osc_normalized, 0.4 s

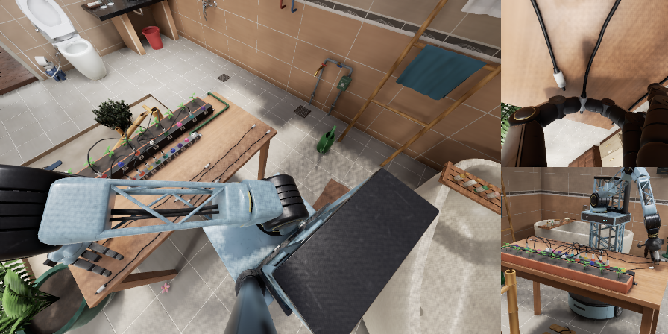R 409 681 28, -19 14 -97, -80 -60 7, 5, tips 0 -18 157, 30 113 166, 0 10 159, -30 109 170. Base. Camera -7 164 829, 39 -30 -87, -61 -79 0

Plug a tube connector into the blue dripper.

[0.281, -0.198, 0.502, 0.300, -0.286, 0.083, 1.00, 0.000, -0.032, 0.022, 0.000, -0.061, 0.035, 0.000, 0.057, 0.049, 0.000, -0.026, 0.014, 0.000, 0.000, 0.000]
